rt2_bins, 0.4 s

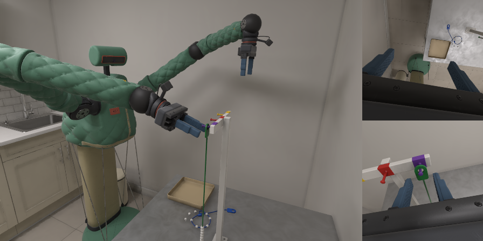R 917 -386 466, 94 8 -34, 9 -100 0, 42. L 909 117 608, 0 0 -100, 0 -100 0, 110. Camera 1168 -894 657, -50 82 -28, 85 52 1

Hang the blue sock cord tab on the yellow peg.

0 81 93 130 128 128 128 62 127 128 129 128 128 128 0
